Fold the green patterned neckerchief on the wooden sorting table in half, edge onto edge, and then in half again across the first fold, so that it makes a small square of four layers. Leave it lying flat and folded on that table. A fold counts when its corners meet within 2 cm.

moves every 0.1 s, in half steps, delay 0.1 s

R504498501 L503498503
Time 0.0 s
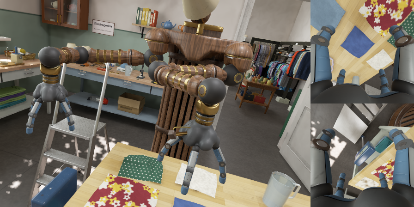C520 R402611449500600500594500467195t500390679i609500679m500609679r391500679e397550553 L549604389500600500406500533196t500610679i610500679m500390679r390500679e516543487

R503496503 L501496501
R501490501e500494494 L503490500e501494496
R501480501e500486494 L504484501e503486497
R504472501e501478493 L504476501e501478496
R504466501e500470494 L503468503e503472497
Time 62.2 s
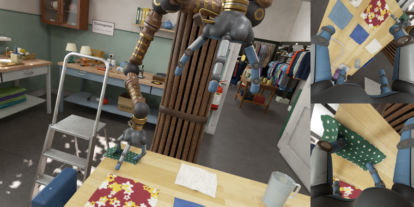C520 R495664478493600502593508464095t500416683i639500664m500531677r357500659e475565574 L549524389500600500406500533196t500610679i610500679m500390679r390500679e516463487

Rt500483496
Rt500488497
Rt500491498
Rt500493499
Rt500494499
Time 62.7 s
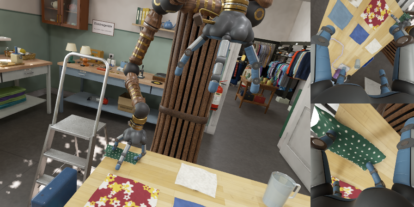C520 R495664478493600502593508464119t500392678i639500664m500531677r357500659e475565574 L549524389500600500406500533196t500610679i610500679m500390679r390500679e516463487

Rt500494499
Rt500493498
Rt500493498
Rt500493497
R503500500500496500500t500493497
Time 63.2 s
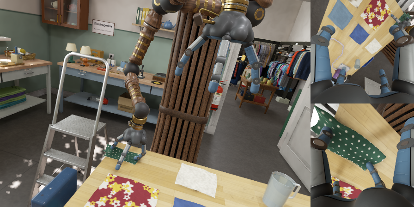C520 R495664478493600502593508464130t500381675i639500664m500531677r357500659e475565574 L549524389500600500406500533196t500610679i610500679m500390679r390500679e516463487

R503500500500494500500t500493497
R500500500500492500500
R501500499499490501500
R501500499499490501500
R501500499500492500500m500503502
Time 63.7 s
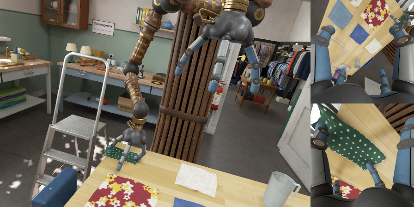C520 R495664478493600501595507470138t500374672i639500664m500532677r357500659e474564573 L549524389500600500406500533196t500610679i610500679m500390679r390500679e516463487

hold
hold
R506498500503504509500
R511498500506508511500
R516498502506516511500
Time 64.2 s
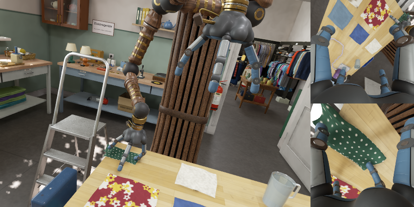C520 R495664477490599503595510471138t500374672i639500664m500531677r357500659e476565572 L549524389500600500406500533196t500610679i610500679m500390679r390500679e516463487

R517498503503522509500
R517500503500520503500
R514500503500512497500
R507502501497502494500
R501502501494494491500
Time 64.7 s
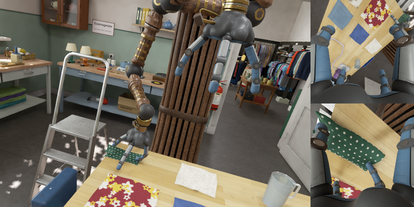C520 R498664478489599506590513458138t500374672i639500664m500531677r357500659e479566571 L549524389500600500406500533196t500610679i610500679m500390679r390500679e515463487

R500502500494490489500
R499504499496488490500
R499504499496488490500e483496503
R499502499496490490500
R499502499497492491500
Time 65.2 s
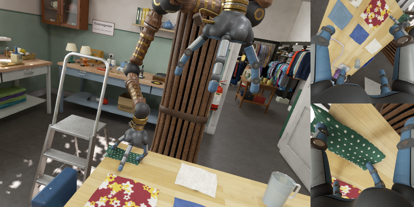C520 R498664477498600501594502467138t500374672i639500664m500531677r357500659e474565574 L549524389500600500406500533196t500610679i610500679m500390679r390500679e516463487

R501504499497492491500
R503502500
hold
hold
hold
R504498501503500509500
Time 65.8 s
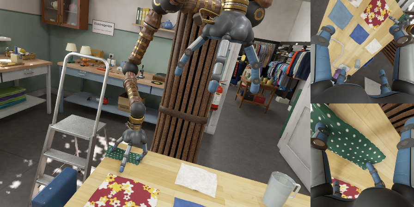C520 R498665477503600499596497471138t500374672i639500664m500531677r357500659e473564575 L549524389500600500406500533196t500610679i610500679m500390679r390500679e516463487

R506496500504500516500
R507494499507502521500
R508494500507504524500
R508494503507510524500
R507496504507518518500
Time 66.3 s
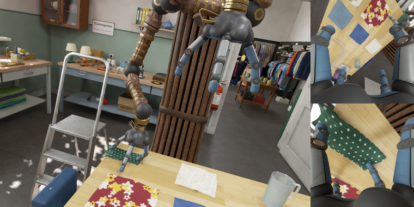C520 R498664477488599504594513469138t500374672i639500664m500532677r357500659e479566570 L549524389500600500406500533196t500610679i610500679m500390679r390500679e516463487

R506498506506522511500
R504500507503526506500
R504500507500528503500
R506500509499528501500
R506502509499526499500e504500499
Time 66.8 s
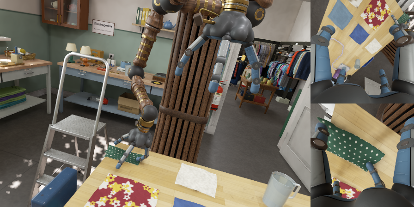C520 R499663478483598510584519449138t500374672i639500664m500532677r357500659e484568569 L549524389500600500406500533196t500610679i610500679m500390679r390500679e515463487

R504502507497522494500
R503504506493514490500
R500504506490508487500
R499504504489504486500
R499504504490498487500
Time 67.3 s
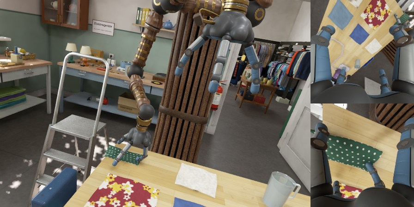C520 R499664479493600506577510436138t500374672i639500664m500531677r357500659e479566574 L549524389500600500406500533196t500610679i610500679m500390679r390500679e515463487

R500504503493492493500
R499502499496488496500
R500502497497486497500
R500502497500486500500
R500500497500484500500
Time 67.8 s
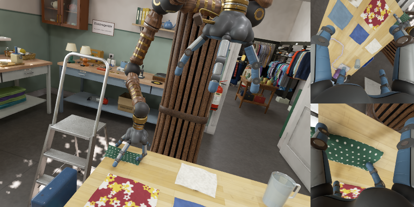C520 R499665479499600501582501443138t500374672i639500664m500531677r357500659e476565576 L549524389500600500406500533196t500610679i610500679m500390679r390500679e516463487

R500500497500484500500
R500500497501484501500
R500500497501484501500
R500500497500486500500
R501500499499488501500
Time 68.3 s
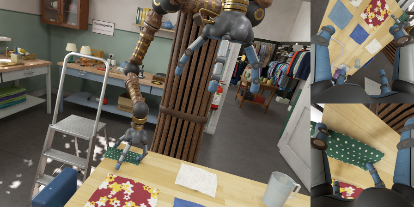C520 R498664478499600501590502456138t500374672i639500664m500531677r357500659e475565574 L549524389500600500406500533196t500610679i610500679m500390679r390500679e516463487

R503502500499492501500
hold
R501500501
R501500501501500501500
hold
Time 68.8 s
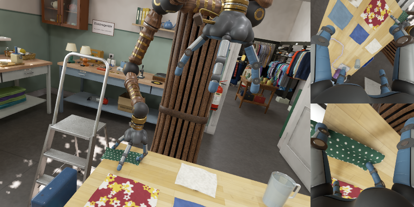C520 R498664478499600500592501461139t500374672i639500664m500532677r357500659e474565574 L549524389500600500406500533196t500610679i610500679m500390679r390500679e516463487

hold
R500500500500504503500
R499500499500508503500
R494500497501512504500
R493500496503514506500
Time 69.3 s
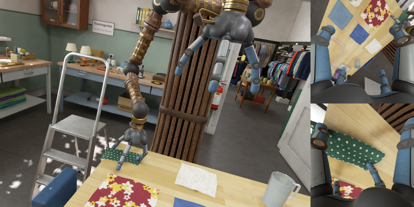C520 R498664477498600501590502457139t500374672i639500664m501532677r357500659e476565574 L549524389500600500406500533196t500610679i610500679m500390679r390500679e516463487

R493500496503514506500
R493500496501512504500e509504489
R496498499
R499494501501502501500
R501482501
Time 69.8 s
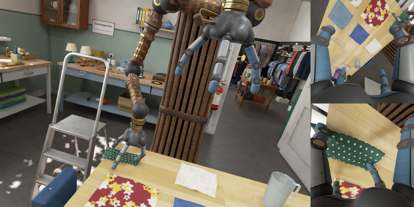C520 R496664476496600503586505449140t500374672i639500664m501533678r357500659e477566573 L549524388500600500406500533196t500610679i610500679m500390679r390500679e516463487

R503470500
R504462501
R503460503
R503466500
R501476501
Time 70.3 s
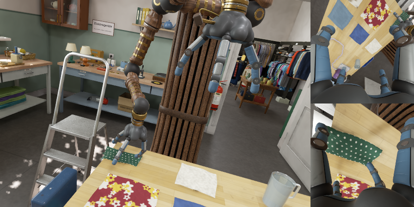C520 R496655476495600503586505449141t500374672i639500664m500534679r357500659e476565574 L549524389500600500406500533196t500610679i610500679m500390679r390500679e515463487

R501488501
hold
hold
hold
hold
R494494503499498499500t500519507i507500494m500498500r497500498
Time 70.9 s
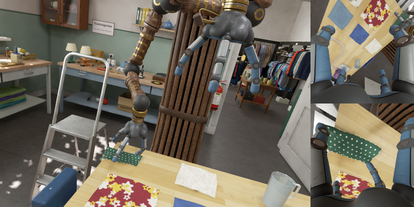C520 R495653476495600503586506449141t500374672i639500664m500534679r357500659e476565574 L549524389500600500406500533196t500610679i610500679m500390679r390500679e515463487

R484488501497496497500t500525507m500496500
R472482503497494494500t500526505
R462478504499492493500t500520501m500497500e474490511
R456476504497490491500t500517500
R455476503496488490500t500517500
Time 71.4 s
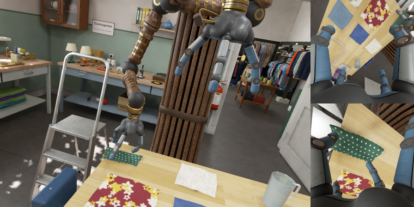C520 R488649476500600501589501454105t500406679i645500659m500530679r354500657e470562578 L549524389500600500406500533196t500610679i610500679m500390679r390500679e515463487

R453476504496488490500t500517500
R452476503496488490500t500517500
R452482503496488490500t500513500
R449488503496490490500t500512500
R448494504496490490500t500512500e473486504
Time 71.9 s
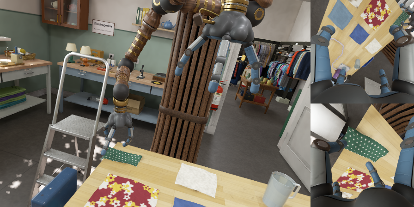C520 R475644477510600498593490465079t500431679i645500659m500530679r354500657e463559582 L549524389500600500406500533196t500610679i610500679m500390679r390500679e516463487

R448498504496488490500t500512500
R448502504494488491500t500513500
R450506504494490491500t500513500
R450508504497490491500t500513500
R455506503497490491500t500513499
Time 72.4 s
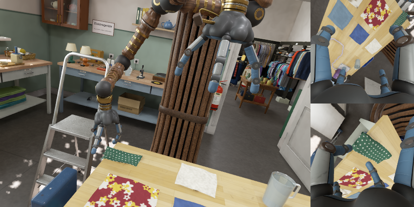C520 R460645477519598496595480475059t500451679i645500659m500530679r354500657e456556582 L549524389500600500406500533196t500610679i610500679m500390679r390500679e516463487

R466504503497492494500t500513499
R477502503497496497500t500513500
R491500503t500501500i501500499m500496499
Rt500506497i498500501m500487494r503500503
Rt500503500i501500499m500501500r501500500
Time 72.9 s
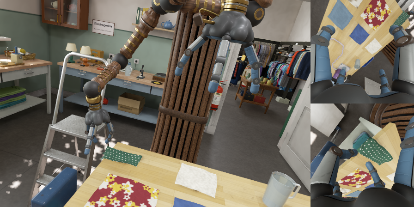C520 R453646478524597495595476480043t500466679i645500659m500528678r354500657e454555582 L549524389500600500406500533196t500610679i610500679m500390679r390500679e516463487

Rt500507498i501500499m500495498r501500501
R501500501499500499500t500510497i499500500m500491496r505500504
R500506506499500493500t500500501i504500496m500505502r499500499
R497516508497500486500
R494528514494502477500i503500497
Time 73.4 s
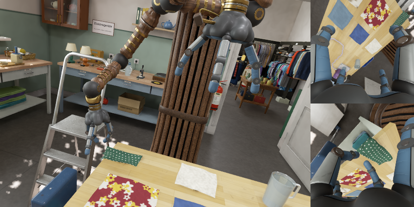C520 R453647478527596495594472481029t500474677i639500664m500522676r357500660e454555582 L549524389500600500406500533196t500610679i610500679m500390679r390500679e516463487

R493536518493502470500i503500497r498500498
R491540520492502469500m500501501
R494542517493502467500i504500496
R497540514493504467500i505500496
R503536509492504469500
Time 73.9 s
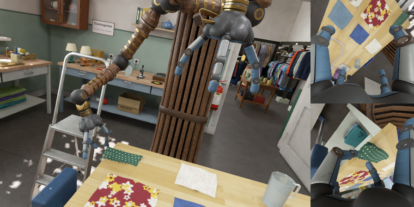C520 R452658482553584488582445482040t500470679i637500665m500530679r354500657e455556576 L549524389500600500406500533196t500610679i610500679m500390679r390500679e516463487

R511534503492502472500
R516532499494502477500i505500496
R520520497497502489500i504500496
R523508497
R523502497i504500496
